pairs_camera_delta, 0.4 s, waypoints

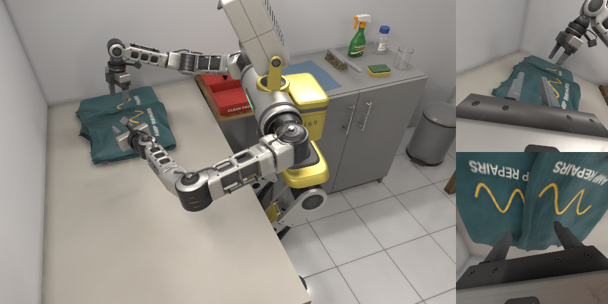R -448 -223 1480, -12 81 58, 71 48 -52, 86. L -381 -89 1275, -63 -37 68, 76 -48 44, 33. Base. Camera 1748, -1 -73 -68

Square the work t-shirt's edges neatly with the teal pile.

R: position x=-2 y=+5 z=+7 rotation rx=-11.1 ry=+15.7 rz=+17.4 | L: position x=+4 y=+2 z=+3 rotation rx=+0.8 ry=+2.6 rz=+7.6 | base forward=+0 left=+0 turn_left=+0.0
